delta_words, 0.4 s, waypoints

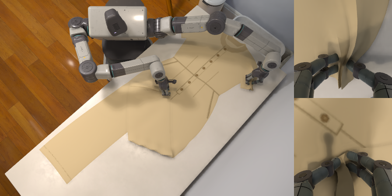R 131 1331 479, 32 93 -18, -15 -14 -98, 8, tips 0 -12 142, 12 14 145, -12 13 144. L 675 1335 538, -11 98 -16, 98 8 -18, 10, tips 0 13 142, 12 -14 143, -12 -14 144. Camera 1351, 0 95 31, 100 0 0

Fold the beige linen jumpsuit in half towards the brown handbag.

R down 3 near 2 tipaway 0 close 8t500515494i500486495m500488496 L left 1 down 5 away 1 tipaway 0 close 10t500483494i500513497m500514496
